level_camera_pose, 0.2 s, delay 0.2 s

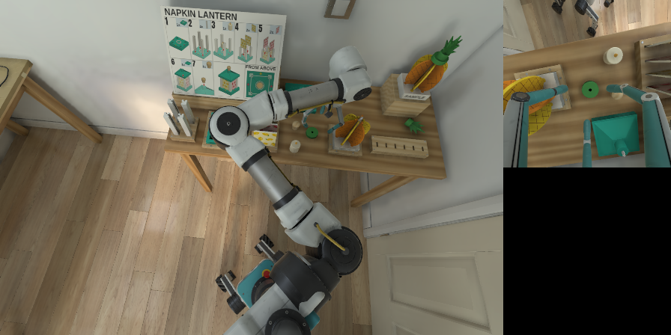R 262 803 493, 0 100 -1, -68 1 73, 89, tips 0 -51 200, 44 25 200, -44 25 200. Base. Camera 893, 0 93 36, 100 0 0
R566701373500600499432501573089t500500500i500500500m500500500 B500500500

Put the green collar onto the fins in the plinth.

R564712374500600500432500573090
